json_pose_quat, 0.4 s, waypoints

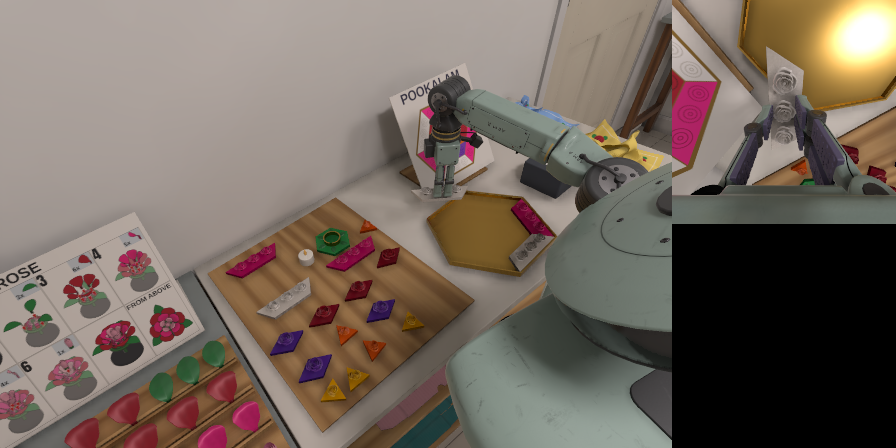R 725 -201 97, 1 0 -100, -90 43 0, 27. Base. Camera 66 314 761, 69 -23 -68, -41 -90 -12
{"arm": {"position": [0.725, -0.201, 0.097], "rotation": [0.003, -0.532, 0.847, 0.000], "gripper": 0.027}, "base": [0.000, 0.000, 0.000]}

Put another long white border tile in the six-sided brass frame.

{"arm": {"position": [0.689, -0.313, 0.089], "rotation": [0.000, -0.425, 0.905, 0.000], "gripper": 0.000}}
